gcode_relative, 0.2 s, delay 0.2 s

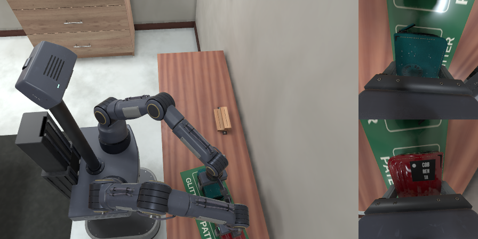R 552 -349 42, 0 0 -100, 98 21 0, 92. L 508 -153 43, 0 0 -100, -98 -21 0, 88. Base. Camera 324 -551 1210, 5 54 -84, 100 -9 1

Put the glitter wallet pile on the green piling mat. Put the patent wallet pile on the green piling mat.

T1 G91 G1 X0.1 Y1.6 Z-10.5 A0.0 B0.0 C0.0 S85.7
T2 G91 G1 X0.1 Y0.2 Z-10.7 A0.0 B0.0 C0.0 S81.0
